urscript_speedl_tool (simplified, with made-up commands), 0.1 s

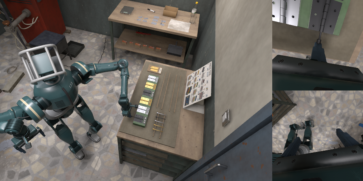R -529 967 348, 0 100 0, -60 0 -80, 110. L 10 1271 702, 23 97 -6, -28 1 -96, 0. Base. Camera 1317, 4 79 61, 100 -5 0

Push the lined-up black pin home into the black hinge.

right: speedl(in_tool([0.000, 0.000, 0.000, 0.00, 0.00, 0.00]), a=5)
right: rq_move(0)
left: speedl(in_tool([0.057, 0.001, 0.015, 0.00, 0.00, 0.00]), a=5)
left: rq_move(255)
set_base([0.000, 0.000, 0.00])
